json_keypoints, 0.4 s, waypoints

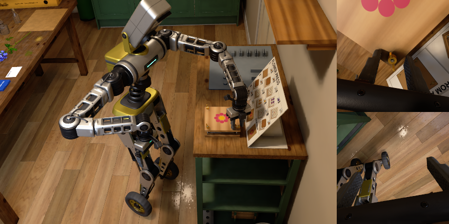R 300 -340 124, 0 0 -100, 0 -100 0, 110. L 552 72 73, 0 0 -100, 58 81 0, 40. Base. Camera 970 -1070 1253, -44 60 -67, 84 53 -8
{"right": {"points": [300.1, -340.1, 244.3, 300.2, -275.0, 124.4, 300.0, -405.0, 124.3]}, "left": {"points": [552.3, 72.0, 192.7, 569.2, 96.4, 72.6, 534.3, 47.7, 72.8]}, "base": [0.0, 0.0, 0.000]}

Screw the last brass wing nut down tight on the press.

{"right": {"points": [300.1, -340.1, 244.2, 300.2, -275.0, 124.3, 300.0, -405.0, 124.2]}, "left": {"points": [552.2, 71.8, 193.0, 555.1, 101.4, 73.0, 548.5, 41.9, 73.1]}, "base": [-0.1, -0.1, 0.000]}
